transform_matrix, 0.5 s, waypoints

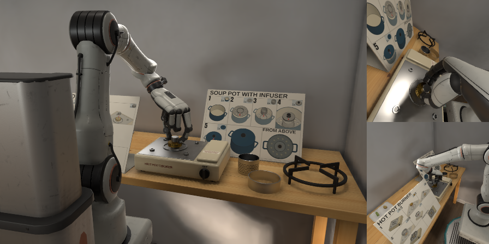R 502 -99 116, -1 1 -100, -32 -95 -1, 34, tips 21 39 177, 34 94 179, 9 94 178, -14 57 93, -30 56 83. Base. Camera -534 -368 451, 94 22 -25, 22 -97 0
matrix: 0.948 -0.317 -0.012 0.502 -0.317 -0.948 0.013 -0.099 -0.015 -0.008 -1.000 0.116; gripper: 0.034; thumb: 0.021 0.039 0.177; index: 0.034 0.094 0.179; middle: 0.009 0.094 0.178; ring: -0.014 0.057 0.093; little: -0.030 0.056 0.083
base: 0.000 0.000 0.000

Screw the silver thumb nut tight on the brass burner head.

matrix: 0.938 0.347 0.000 0.502 0.347 -0.938 0.000 -0.097 0.000 0.000 -1.000 0.118; gripper: 0.019; thumb: 0.021 0.041 0.177; index: 0.034 0.082 0.178; middle: 0.009 0.084 0.178; ring: -0.014 0.057 0.094; little: -0.029 0.055 0.085
